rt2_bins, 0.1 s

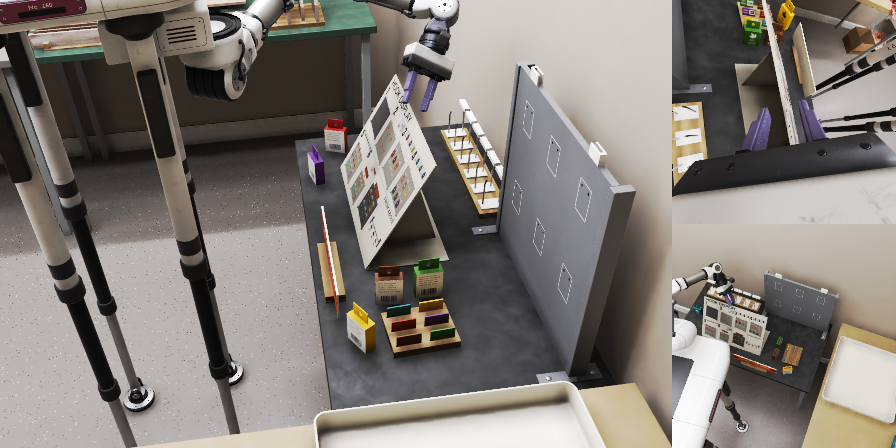R 671 -31 1000, -48 -52 -70, -86 12 50, 40. Base. Camera 173 -1351 1769, 17 76 -62, 97 -26 -5

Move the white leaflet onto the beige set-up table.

0 126 126 126 128 128 128 163 128 128 128
